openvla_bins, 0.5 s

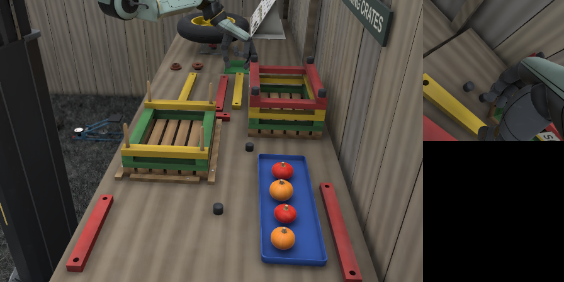R 94 -282 1498, -1 93 36, 100 3 -5, 44, tips 20 25 148, 31 88 150, 8 88 150, -14 48 80. Base. Camera 1483, 0 -86 -52

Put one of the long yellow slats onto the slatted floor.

134 128 130 127 135 132 98 128 128 128 128 128 128 128 128 128 128 128 128 128 128 128
